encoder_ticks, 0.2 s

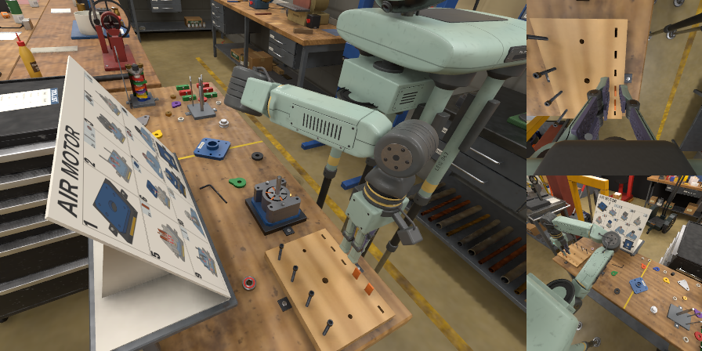R joints 12 112 -73 116 -62 95 20, 466 312 74, 0 -1 -100, -100 1 0, 16. Torso joints 612. Base. Camera 812 504 524, -39 -66 -64, -89 46 7
2180,3326,1221,3371,1343,3131,2274,16,612,0,0,2048

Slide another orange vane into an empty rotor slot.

2157,3308,1178,3385,1304,3095,2292,16,612,0,0,2048
